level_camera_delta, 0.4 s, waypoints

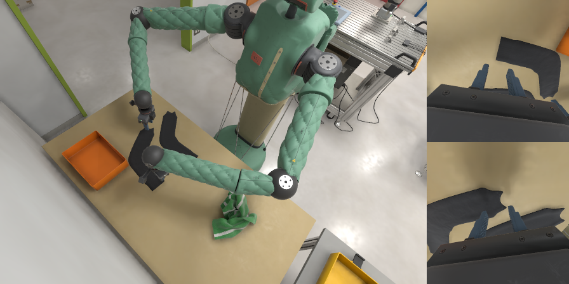R -261 1068 721, -1 100 -3, 25 3 97, 45. L -156 993 387, -2 100 3, -72 -3 70, 40. Base. Camera 1924, 9 86 50, 99 -10 0

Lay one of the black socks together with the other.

R500500500 L484573503500502502500 B500500500
